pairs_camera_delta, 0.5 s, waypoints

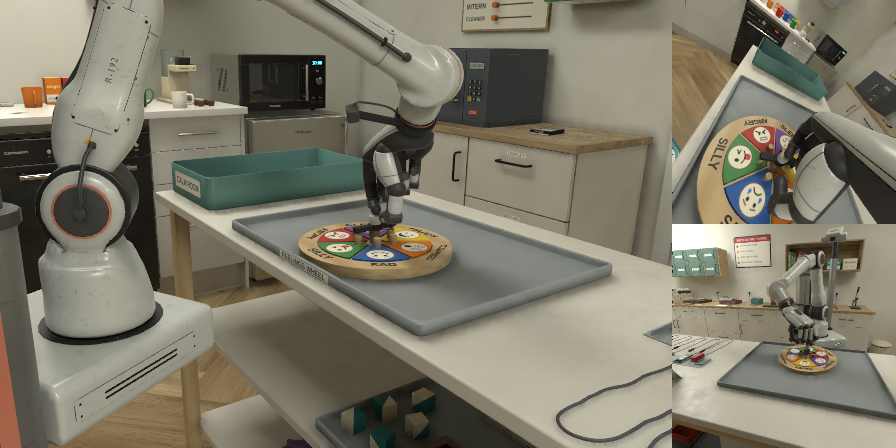R 81 -6 1073, -2 96 29, -23 -28 93, 18, tips 24 38 154, 24 94 155, 9 62 103, -14 58 89, -31 56 80. Base. Camera 366, 1 -96 -28

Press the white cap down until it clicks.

position x=-2 y=+28 z=+6 rotation rx=-0.5 ry=-0.1 rz=+0.0 grip=+1 thumb thumb_x=+0 thumb_y=+0 thumb_z=+0 index index_x=+0 index_y=+3 index_z=+3 middle middle_x=+0 middle_y=+0 middle_z=+3 ring ring_x=+0 ring_y=+0 ring_z=+4 little little_x=+0 little_y=+0 little_z=+4 | base forward=+0 left=+0 turn_left=+0.0
